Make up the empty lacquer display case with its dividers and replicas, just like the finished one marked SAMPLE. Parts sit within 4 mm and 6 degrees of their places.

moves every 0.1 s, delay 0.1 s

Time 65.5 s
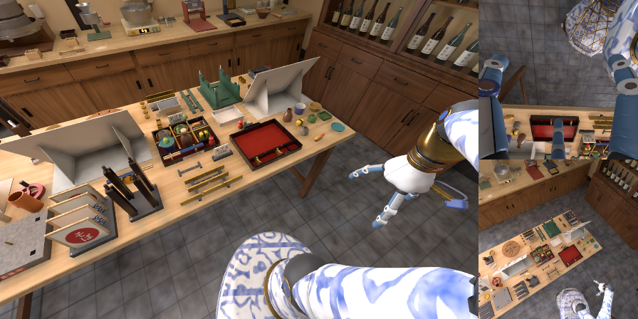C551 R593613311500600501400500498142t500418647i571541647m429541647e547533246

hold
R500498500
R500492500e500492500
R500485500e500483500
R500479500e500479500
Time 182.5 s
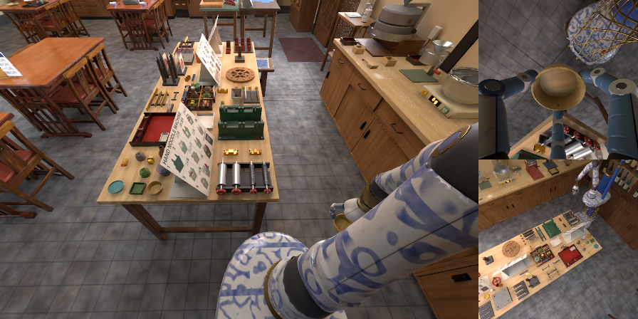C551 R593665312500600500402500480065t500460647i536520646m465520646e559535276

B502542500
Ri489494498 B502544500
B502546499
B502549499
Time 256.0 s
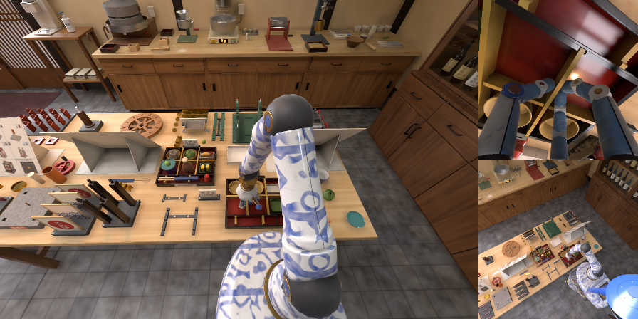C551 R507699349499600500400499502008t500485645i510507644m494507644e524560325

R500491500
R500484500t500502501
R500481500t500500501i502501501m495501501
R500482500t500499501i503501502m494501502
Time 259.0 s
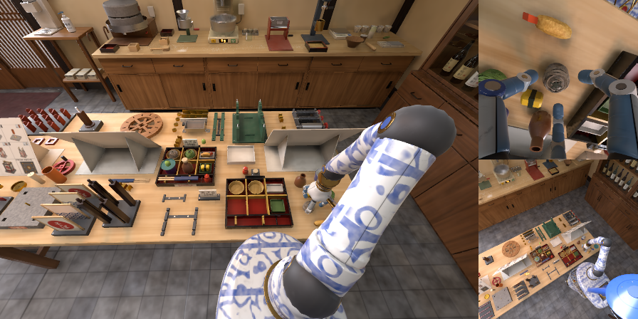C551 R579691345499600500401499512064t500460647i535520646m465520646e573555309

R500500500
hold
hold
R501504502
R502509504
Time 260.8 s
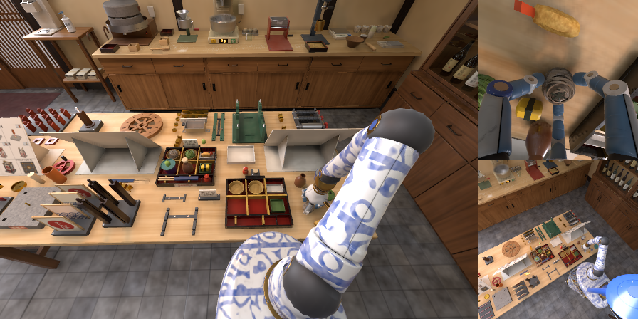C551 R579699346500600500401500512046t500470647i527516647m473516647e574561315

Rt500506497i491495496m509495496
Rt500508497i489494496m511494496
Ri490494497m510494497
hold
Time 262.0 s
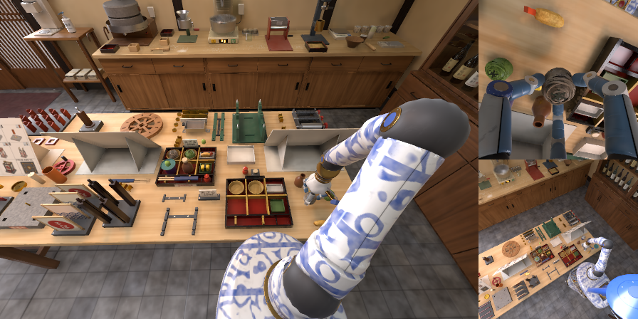C551 R571677349501600500402501521044t500470646i526515646m473515646e564546303

R441487516500515500500
R439494517500516501500
R439497518500516501500
R439499517501516501500
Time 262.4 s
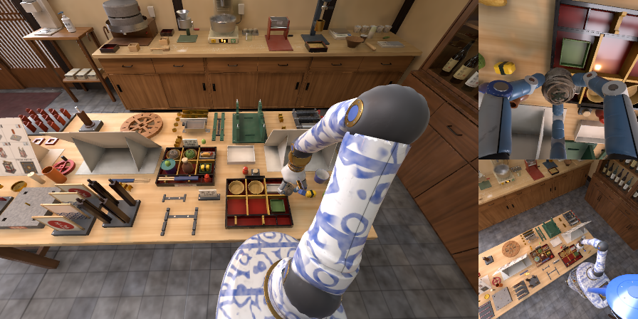C551 R544673356501600500410501544044t500470646i526515646m473515646e549545307

R439500517501517501500
R440501517500516500500
R441503517500516500500
R443507516501515501500
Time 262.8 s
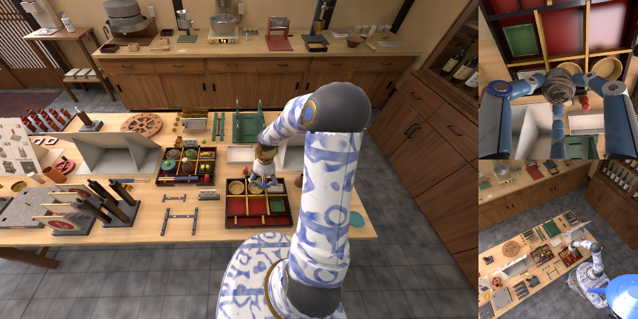C551 R517674363501600499424501565044t500470646i526515646m473515646e534548314

R448511514501514501500
R456519512501512501500
R466527510501509501500
R481526506501505501500
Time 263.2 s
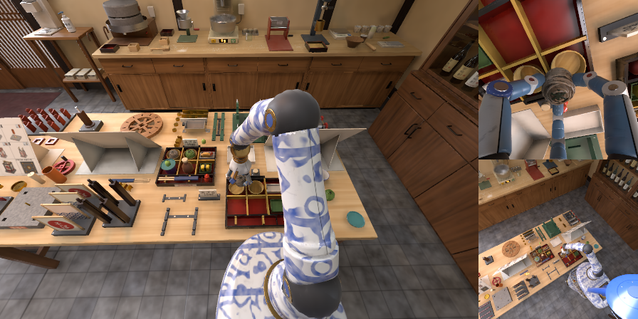C551 R497682368501600499437501578044t500470646i526515646m473515646e521557322

R495521502
R501511500
hold
hold
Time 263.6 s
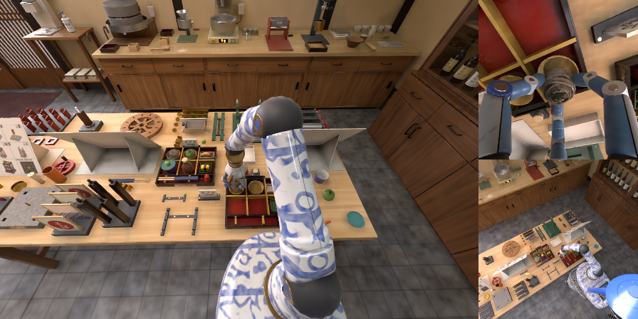C551 R495688369500600500439500579044t500470646i526515646m473515646e519561325

hold
hold
R501505499
R501509499
R500511499
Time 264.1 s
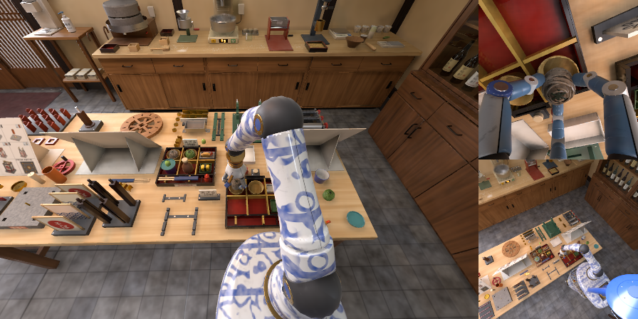C551 R496689369500600500438500579044t500470646i526515646m473515646e519562326

R500512499i491493497m510496497
R500510500500501500500
R500507500
hold
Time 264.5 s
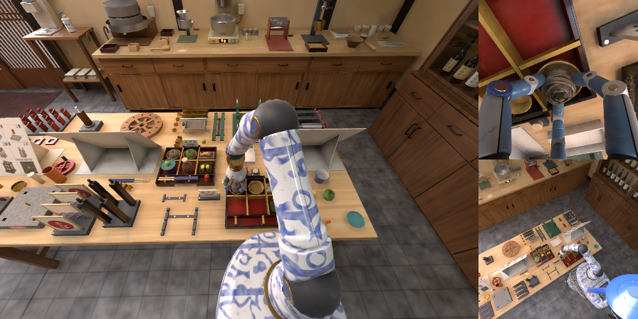C551 R496694369500600500439500579044t500470646i527515646m474515646e518565328

R501500500
hold
hold
Rt500505498i493496497m507496497
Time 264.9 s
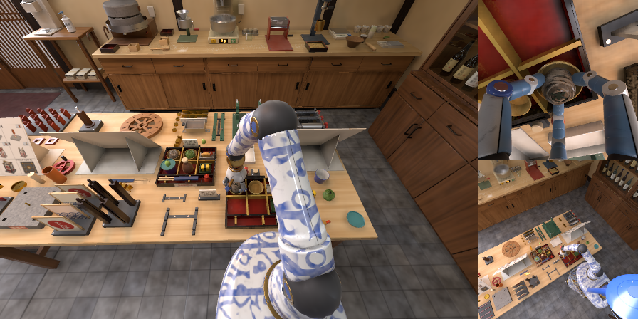C551 R496695369500600500439500579044t500470646i527515646m474515646e518565328

Rt500502499i497498499m502499499
R500500500t500499500i501500500m499500500
Rt500499500i501501500m499501500
Rt500498500i502501500m498501500
Rt500497500i502501500m498502500
Rt500497500i503501500m497502500
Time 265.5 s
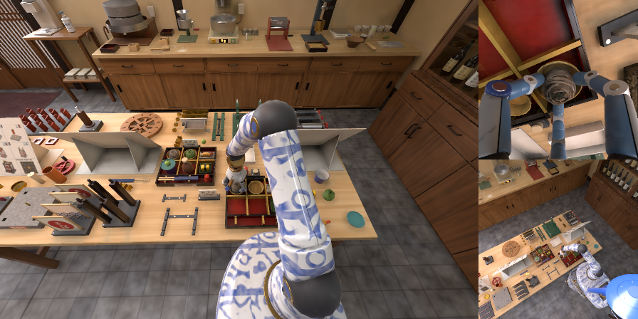C551 R496695369500600500439500579047t500469646i528516646m473516646e518565328

Rt500496500i503502500
Rt500496501m497502501
Ri503502501
Rt500496501m497502501
Ri503502501
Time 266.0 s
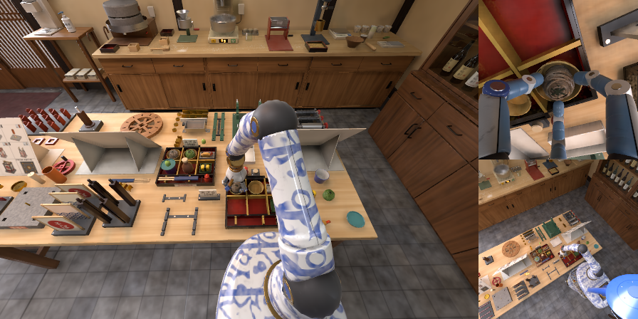C551 R496695369500600500439500579050t500468645i530516646m472517646e518565328

R500499500t500495501m496502501
R500493500t500499500
R500485500t500502500m498501501
R500481500t500502500i500500501m501499500
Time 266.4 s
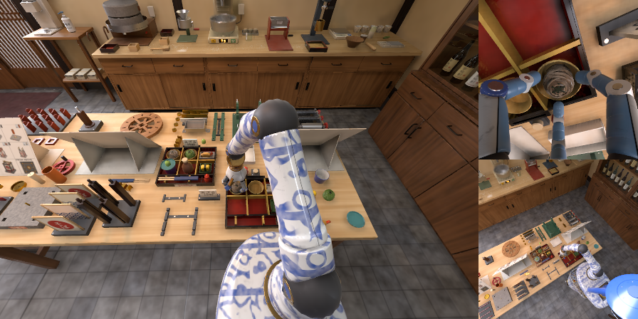C551 R496691369500600500439500579056t500464646i532518646m468519647e519562326

R500482500t500501500i499500500m501499500
R500489500t500499501
hold
Rt500499500
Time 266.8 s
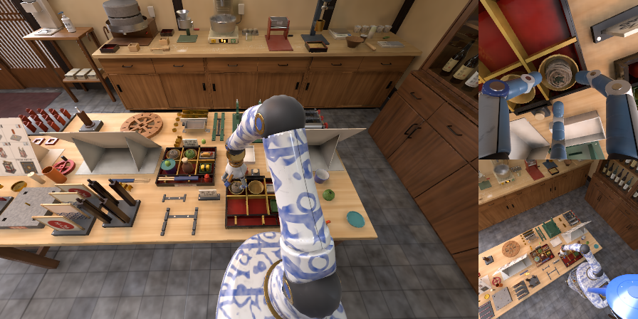C551 R496686369500600500439500579055t500465647i531518647m469518647e520559324

hold
hold
R504494497t500505500i496498500m504497500
R511489494500502500500
R525489488500505500500t500505500i496498500m504497500
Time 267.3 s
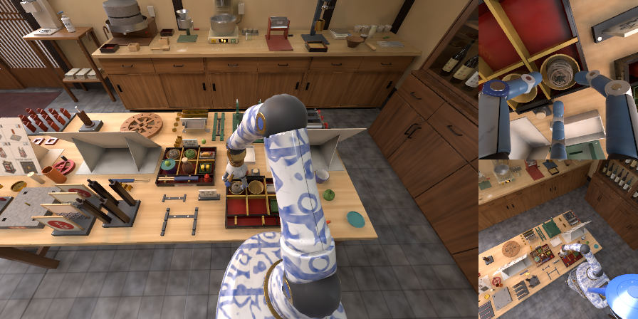C551 R498684367500600500440500580049t500468647i528517647m472516647e521557322

R538492483500507500500t500504500i496497500m504498500
R547495478499509500500t500503499i496497499m504498499
R552497475499510500500t500502500i499499500m502499500
R554498475500510500500t500502499i498499499m503499499
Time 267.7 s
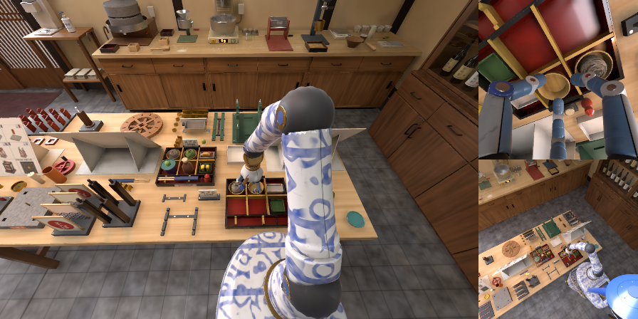C551 R518681358500600500451500587040t500472646i525514646m476514646e531550316

R555499475499510499500t500505499i494497498m506496498
R555499474499511499500t500499500i500500501m499500500
R554500474499511500500t500498501
R554500474499510500500
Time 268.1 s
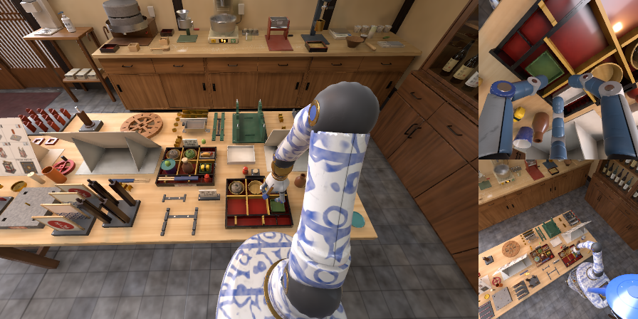C551 R542681347500600500466500594037t500473646i523513646m477513646e544546310

R555500475500510499500i501501500
R554500475500510499500
R553501475499510500500
R551505476499510500500
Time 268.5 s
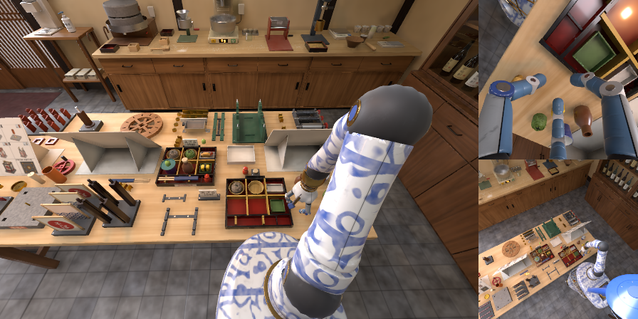C551 R567681336500600500481500598040t500472646i524514647m476514646e557544304

R548508477500510499500
R542514480500508499500
R534520484499506499500
R520521491499504499500
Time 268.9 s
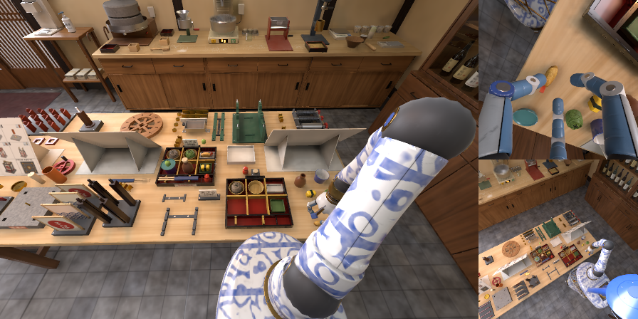C551 R585688327500600500494500600040t500472646i524514647m476514646e570549303

R507518497
R501510499
hold
hold
